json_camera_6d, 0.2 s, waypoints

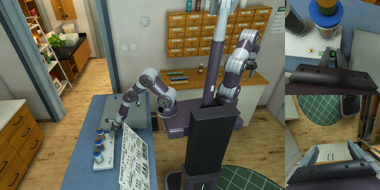R 758 -132 1262, 6 81 59, -99 11 -4, 94. L -259 311 1383, -48 73 49, -6 -58 81, 21. Base. Camera 1111, -6 -81 -59
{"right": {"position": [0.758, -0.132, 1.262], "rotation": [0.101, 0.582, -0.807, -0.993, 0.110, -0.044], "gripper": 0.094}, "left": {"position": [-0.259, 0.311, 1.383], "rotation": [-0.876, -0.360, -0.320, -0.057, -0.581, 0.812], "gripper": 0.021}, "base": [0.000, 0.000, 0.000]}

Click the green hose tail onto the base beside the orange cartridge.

{"right": {"position": [0.758, -0.132, 1.262], "rotation": [0.101, 0.582, -0.807, -0.993, 0.111, -0.044], "gripper": 0.094}, "left": {"position": [-0.259, 0.313, 1.384], "rotation": [-0.877, -0.359, -0.319, -0.057, -0.582, 0.811], "gripper": 0.000}, "base": [0.000, 0.000, 0.000]}
